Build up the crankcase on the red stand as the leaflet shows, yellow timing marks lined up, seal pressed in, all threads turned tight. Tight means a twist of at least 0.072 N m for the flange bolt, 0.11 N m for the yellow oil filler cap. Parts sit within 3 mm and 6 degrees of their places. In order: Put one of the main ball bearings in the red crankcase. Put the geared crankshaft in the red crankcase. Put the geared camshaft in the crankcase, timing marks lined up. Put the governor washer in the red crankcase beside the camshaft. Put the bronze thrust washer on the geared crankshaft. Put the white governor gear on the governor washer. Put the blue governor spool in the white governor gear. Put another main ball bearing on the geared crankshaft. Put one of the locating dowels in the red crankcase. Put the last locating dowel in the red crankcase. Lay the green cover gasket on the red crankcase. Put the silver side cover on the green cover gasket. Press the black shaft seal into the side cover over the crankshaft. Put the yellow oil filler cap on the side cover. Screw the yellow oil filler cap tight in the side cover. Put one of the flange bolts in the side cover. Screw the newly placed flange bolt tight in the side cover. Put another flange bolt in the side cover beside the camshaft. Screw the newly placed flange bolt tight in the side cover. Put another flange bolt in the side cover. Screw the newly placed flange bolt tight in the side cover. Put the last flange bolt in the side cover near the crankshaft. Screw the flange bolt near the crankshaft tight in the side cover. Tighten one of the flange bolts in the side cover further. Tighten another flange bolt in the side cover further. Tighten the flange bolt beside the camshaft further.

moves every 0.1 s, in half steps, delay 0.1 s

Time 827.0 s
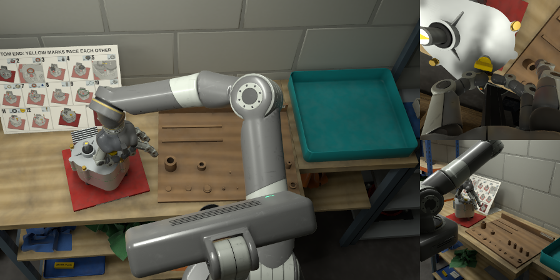C557 R448820437500600500586501551004t500485657i530601674m500512659r470600674e538715415

R500492500500494500500
R500494500
Ri500511494m500502500r500510494
R500498500i500516490r500516490
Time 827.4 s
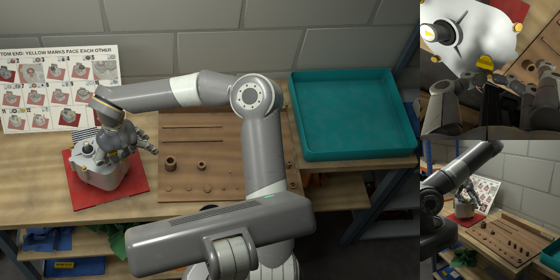C557 R448819437500600499584501554010t500482657i530602673m500515659r470602673e538714415

Rt500499501i500514490m500501501r500516489
Ri500509493r500513490
Ri500508493r500508493
Ri500506495r500505496
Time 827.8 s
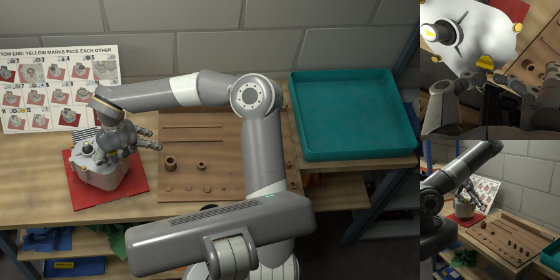C557 R448819436500600499584501554012t500481658i530619662m500516660r470620661e538714415

Ri500504496r500503498
R500502500500496500500
R500506500500490500500i500501499
R500506500500490500500r500501499
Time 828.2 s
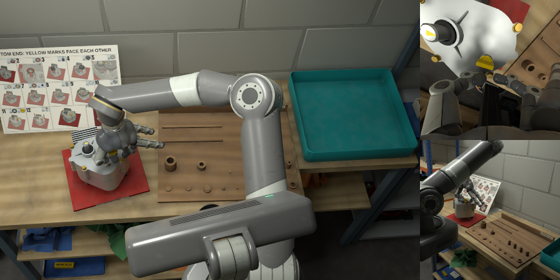C557 R448819437500600499583501556012t500481658i530624657m500516660r470624658e538715415

hold
hold
Rt500504500m500496500
Rt500505500m500495500
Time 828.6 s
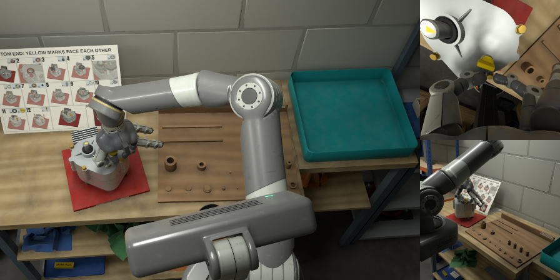C557 R448820437500600499581501559011t500482658i530625657m500516660r470623658e538715415

Rt500505500m500495500
Rt500504500m500499500
Rt500501499m500496498r500501499
R502502501t500501498i500496503m500494497r500499501
Rt500502498i500495505m500493497r500498501
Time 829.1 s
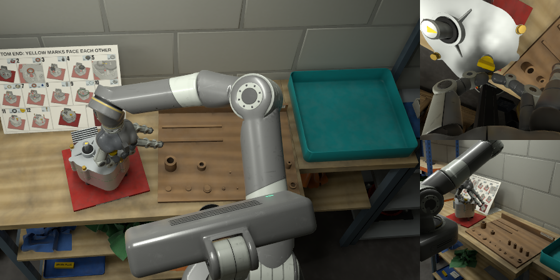C557 R448820437500600499581501559004t500485658i530624657m500513661r470623659e538715415

Ri500494505m500494497r500498502
hold
R501502498t500504498i500497503m500494497r500496503
R501504498i500497502m500493496r500498502
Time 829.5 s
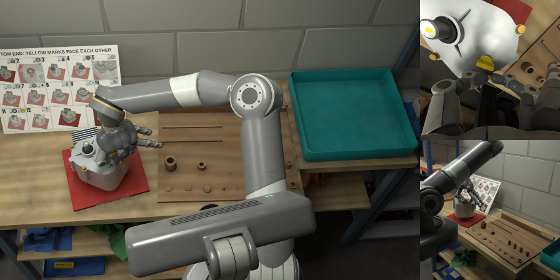C557 R448820437500600499581501559004t500485658i530618663m500512660r470621660e538715415

R501506498
R501510498500504500500t500505498i500497502m500491496r500502499
R501512498500506500500i500497502m500490495
R500514500500510500500t500506498i500496503r500499500
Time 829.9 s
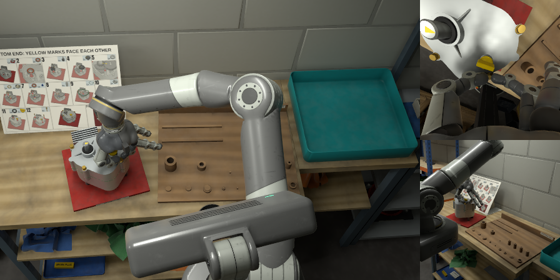C557 R448820437499600500582501557004t500485657i530615665m500512660r470617663e538715415

R500514500500520500500t500506497i500496503m500489494r500497502
R500514500501530498500i500497502m500488494r500495504
R500514500501534498500t500507497i500497502m500487494r500493505e497506503
R501510498500536500500
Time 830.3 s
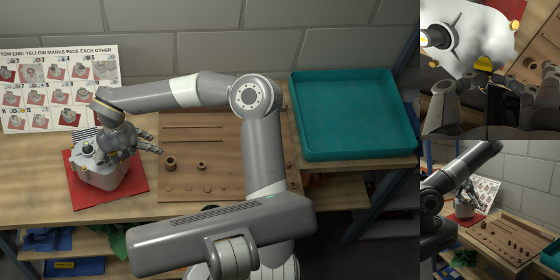C557 R448821437500600500591500542004t500485657i530610668m500513659r470614666e537714415

R501508498500536500500i500497502m500486493r500498501
R501510498498532499500t500508496i500497502m500485492r500497501
R501510498498520499500t500509496i500497502m500484492r500496502
Ri500497501r500495503
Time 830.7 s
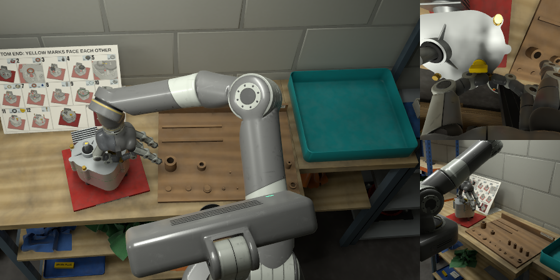C557 R449821437500600500598500519004t500485657i530607670m500513660r470608669e537714415

R501508498500502500500t500510495i500498501m500483491
Ri500497501m500482490r500497502
hold
Rt500508496i500498501m500486493r500498501
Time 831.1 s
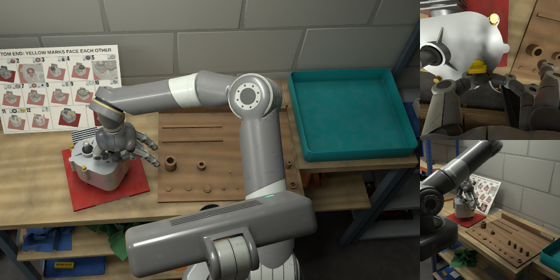C557 R449821437500600500598500518004t500485657i530603672m500512660r470603672e537714415

R501502498500498500500t500503499i500501500m500495498r500500499
R501496498500496500500t500499500i500502499m500501500r500501499
R501492498500494500500t500498500m500502500r500502499
R500490500500492500500t500497500m500503500
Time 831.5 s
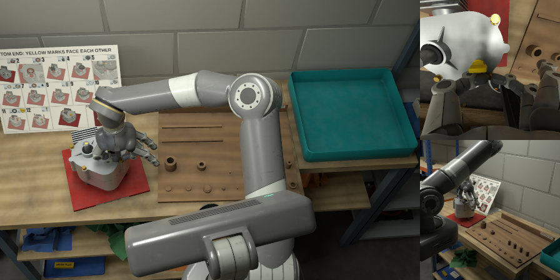C557 R449820436500600500598500521006t500484657i530604672m500514660r470604671e537713414

R500494500
R500496500t500498500i500509495m500502500r500508495
R500498500i500513492r500513492
Ri500514490r500514491
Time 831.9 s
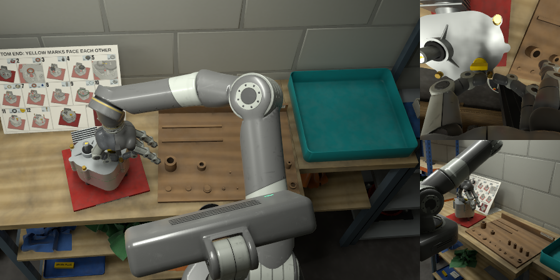C557 R449819436500600500597500523011t500482657i530612667m500516660r470612667e538713414

Ri500511491r500511491
Ri500508494r500507494
Rt500499501
Ri500502498
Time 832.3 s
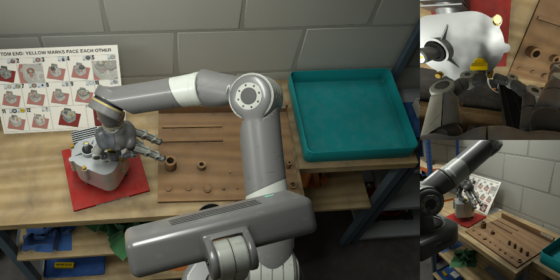C557 R449819436500600500597500523011t500482657i530624658m500516660r470624658e538713414

R500500500500494500500i500501499r500501499
R500500500500462500500e502510507
R500502500500428500500
R501502502500414500500
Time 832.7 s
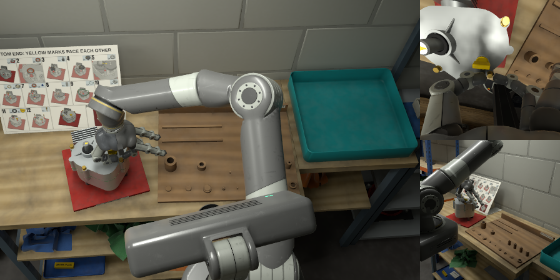C557 R449819437500600500587500549012t500481658i530624657m500516660r470624657e538714415

R500500500500412500500e505510505
R498500499500414500500
R500502500500420500500
R499504502500450500500e503508505
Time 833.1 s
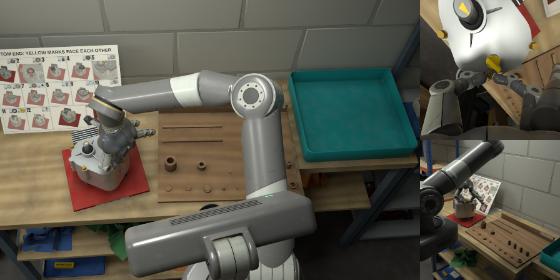C557 R448819437500600500538500592012t500481658i530625657m500516660r470624657e539715416

R500504500500484500500
hold
hold
hold
Rt500505500m500495500
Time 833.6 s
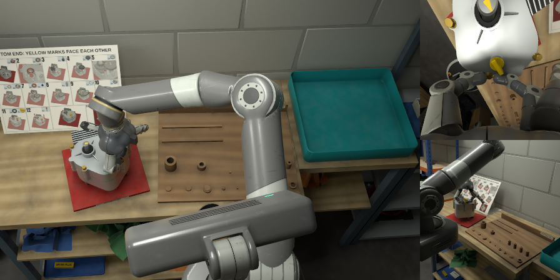C557 R448820437500600500531500595012t500481658i530625657m500516660r470624657e539716416

hold
Rt500505500m500495500
Rt500499500m500495500
Rt500502498i500498502m500495497r500498502
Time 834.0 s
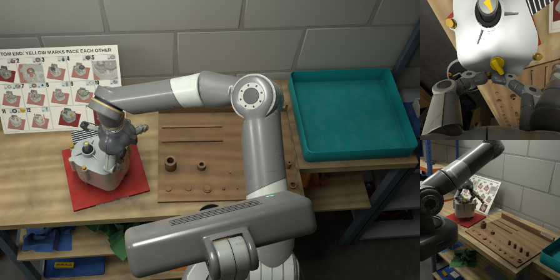C557 R448820436500600500532500595005t500484659i530625657m500512661r470624657e539716416

Ri500495504r500496504
Rt500505498i500494505m500495497r500495504
Ri500495504r500497502
R502502501i500497503r500498501
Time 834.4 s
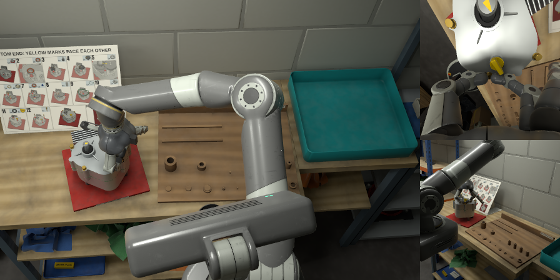C557 R448820437500600500532500595004t500484658i530619662m500512660r470619661e539716416

R502504501i500498502r500497502
R502506501
R502510501500502500500i500500499
R502512501500506500500
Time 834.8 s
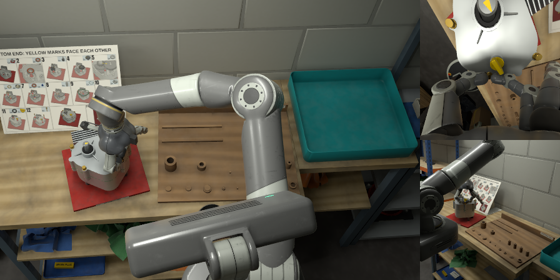C557 R448820437499600500532500595004t500485658i530617664m500512660r470617663e539716416

R502514501500508500500t500503499i500499500
R502516501500516500500
R502516501499528498500t500504499i500498502m500493498r500499501
R502516501499534498500i500498502r500498502
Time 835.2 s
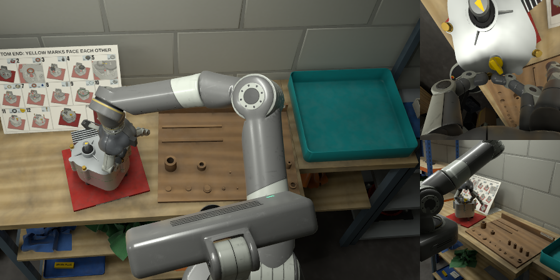C557 R448820436500600500544500590005t500485657i530616663m500513660r470616663e538716416

R501514502500538500500t500505499i500497502m500491497r500497503e501506504
R501514502500538500500e501508504
R502512501500538500500t500506498i500497502m500490495r500497502e498504501
R502508501500538500500t500505498i500498502m500493497r500500499e498500499
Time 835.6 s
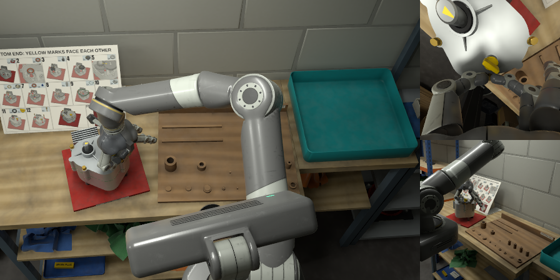C557 R448821437500600500568500574000t500486657i530613666m500510659r470613666e538716416

R502506501500538500500t500502500i500499501m500497499r500501499e498500499
R502506501500538500500i500501499r500501499
R502506499500538500500i500503498r500501499
R501506498500530500500r500501499
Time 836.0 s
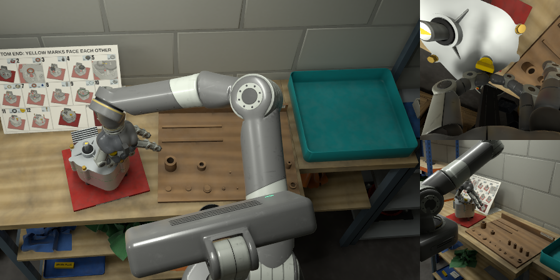C557 R448821437499600500586501551000t500486657i530613666m500510659r470614665e538715416

Rr500502499
R501506498i500501499
hold
hold
R501500498t500501500m500498500
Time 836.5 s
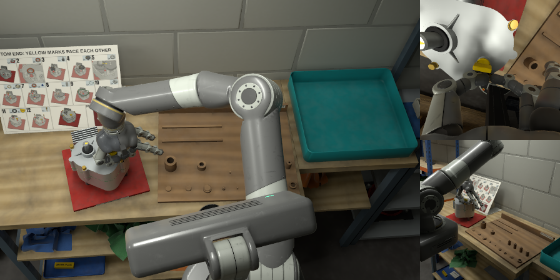C557 R448821437499600500589501546001t500487656i530615664m500510659r470616664e538715415

R501494498501496498500t500501500m500499500
R501490498500492500500t500499500i500500501m500501500
R501486498500492500500t500497499m500502499
Rt500496499m500503499
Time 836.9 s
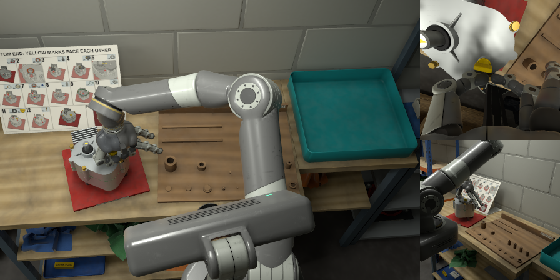C557 R448821437500600500587500550003t500485658i530617664m500511660r470616664e538715415

R501486496i500500499
Ri500502498m500503499
Rt500499498
Rt500500497i500503498
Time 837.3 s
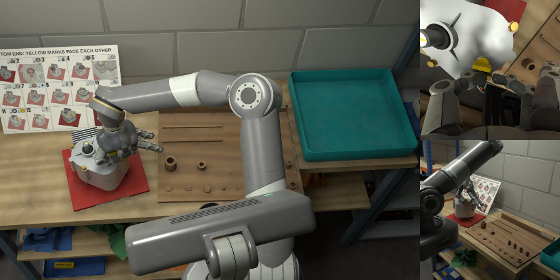C557 R448819437500600500587500550009t500482657i530614666m500514659r470616664e538714415

Rt500500499i500508494m500501501r500504497
Rt500500501i500508493m500501501r500506495
Ri500508493m500502501r500506495
R500500500500494500500i500505496r500505496
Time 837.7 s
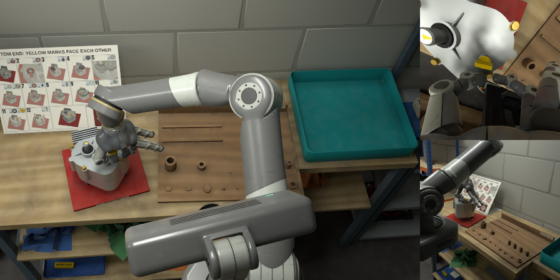C557 R448819437500600500587500550011t500482657i530618663m500516660r470621660e538714415

R500500500500460500500t500499501i500503497r500503497e507508506
R500500500500426500500i500505496
R500502500500414500500r500502498
R500502500500416500500i500503497r500503497e505510505
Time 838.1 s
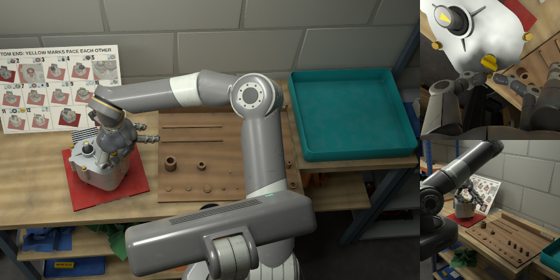C557 R448819437500600500555500584012t500481658i530623658m500517660r470621661e538715415

R500502500500448500500
R501504502i500501499r500505496
Rr500503497
Rr500504497
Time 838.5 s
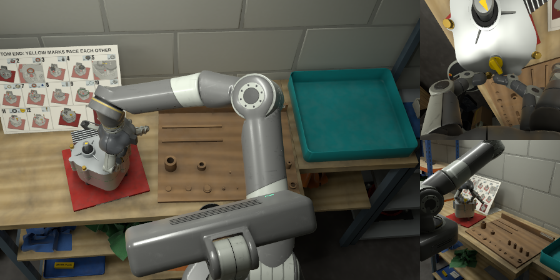C557 R448820437500600500534500594012t500481658i530625657m500517660r470623658e539716416

R500500500500500500500
hold
Rt500504500m500496500
Rt500505500m500495500
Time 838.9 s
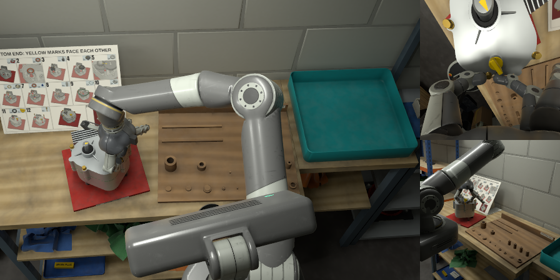C557 R448820437500600500534500594011t500482658i530625657m500516660r470624658e539716416

Rm500495500
Rt500499500m500495500
Rt500500499m500499500
Rt500503498i500497502m500496497r500499501
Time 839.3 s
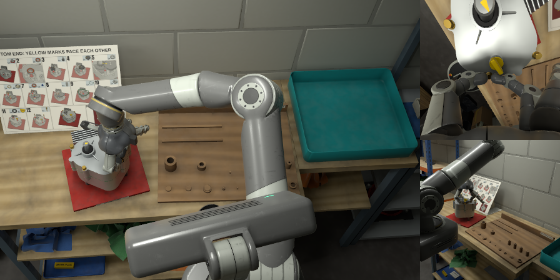C557 R448820437500600500534500594005t500483658i530625657m500511660r470624658e539716416

Ri500495504r500498502
Rt500504498i500495505m500496498r500497502
Rr500497502
R500502500i500496503r500498501
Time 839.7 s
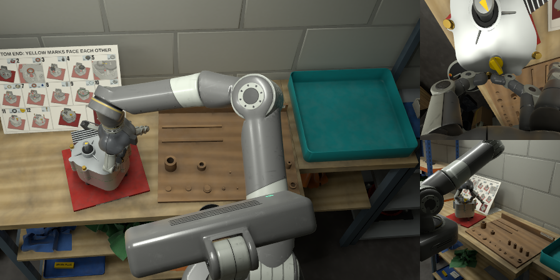C557 R448820437500600500534500594005t500483658i530620661m500511659r470620661e539716416

R500504500i500499501r500496503
R500506500500502500500i500499500
R500510500500504500500i500499501
R500512500500506500500
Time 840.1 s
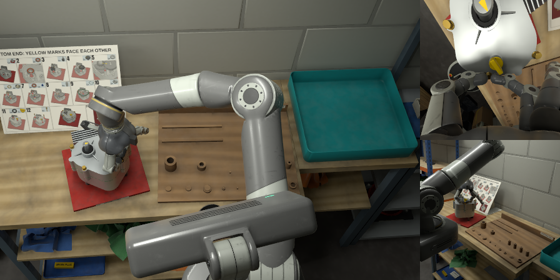C557 R448820437500600500535500594005t500484657i530618663m500511659r470617663e539716416

R502514501500510500500t500504498i500497502m500495498r500498502
R502514501498520499500t500504499i500499500r500497502
R502514501498530499500i500499500r500497502
R502512501500536500500i500498501
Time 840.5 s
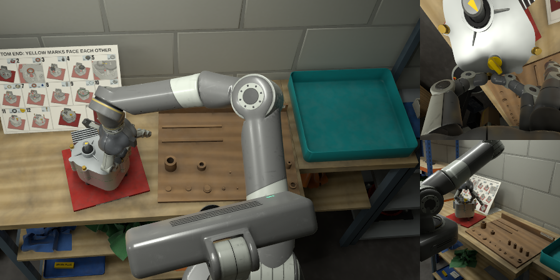C557 R448821437500600500549500587005t500484656i530615664m500512658r470614665e538716416

R502512501500536500500e499506504
R502512501500536500500i500498502m500493497r500499501e499508504
R501512502500536500500t500505499i500498502m500491497e498504501
R502510501498536499500e496502501
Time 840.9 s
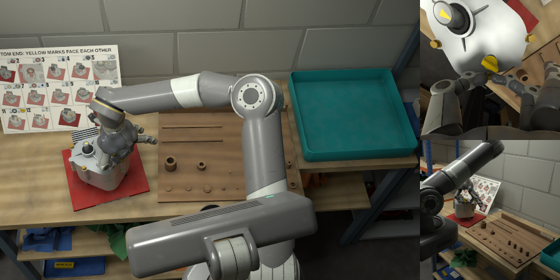C557 R448821437499600500571500571006t500484657i530613666m500513659r470613666e539716416

R502510501498536499500t500506499i500497502m500490496r500498501e498502501
R502510501501536498500t500506498m500489495r500497502e498502501
R502510501501536498500
R501510498500536500500t500507498i500498501m500488494r500498502
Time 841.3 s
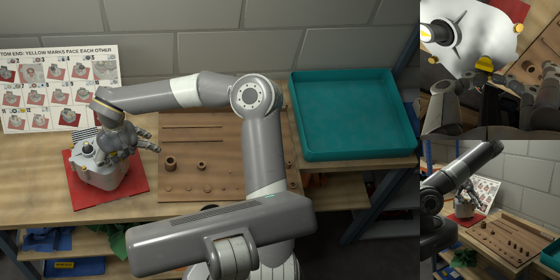C557 R448821437500600500587500549006t500484657i530611668m500513659r470610668e538715416

R501510498500534500500t500508497i500497502m500487494r500498501
R501510498498520499500
Rt500509496i500497502m500486493r500498501
R501508498500502500500m500485493r500497501
